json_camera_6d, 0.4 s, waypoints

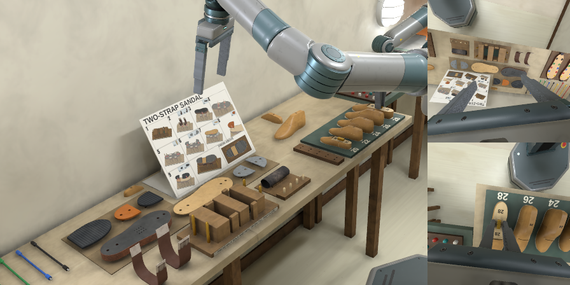R 700 -159 2276, 8 89 46, -70 38 -61, 21. L -9 -168 1446, -10 84 53, -44 44 -78, 128. Base. Camera 1001, -8 -89 -46
{"right": {"position": [0.700, -0.159, 2.276], "rotation": [0.713, 0.266, -0.649, -0.696, 0.379, -0.610], "gripper": 0.021}, "left": {"position": [-0.009, -0.168, 1.446], "rotation": [0.893, 0.313, -0.324, -0.439, 0.444, -0.781], "gripper": 0.128}, "base": [0.000, 0.000, 0.000]}

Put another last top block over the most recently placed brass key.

{"right": {"position": [0.676, -0.193, 2.260], "rotation": [0.713, 0.266, -0.648, -0.696, 0.379, -0.610], "gripper": 0.021}, "left": {"position": [-0.009, -0.168, 1.446], "rotation": [0.893, 0.313, -0.324, -0.439, 0.445, -0.780], "gripper": 0.128}, "base": [0.000, 0.000, 0.000]}
